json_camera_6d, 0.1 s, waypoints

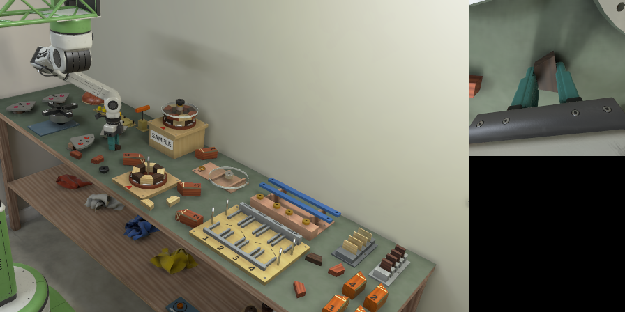R -572 -48 2304, -10 87 48, 27 -44 86, 30. Base. Camera 1126, 10 -87 -48
{"arm": {"position": [-0.572, -0.048, 2.304], "rotation": [-0.958, -0.212, 0.192, 0.269, -0.440, 0.857], "gripper": 0.030}, "base": [0.000, 0.000, 0.000]}

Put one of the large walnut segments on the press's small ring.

{"arm": {"position": [-0.571, -0.048, 2.304], "rotation": [-0.954, -0.219, 0.203, 0.281, -0.433, 0.856], "gripper": 0.020}, "base": [0.000, 0.000, 0.000]}
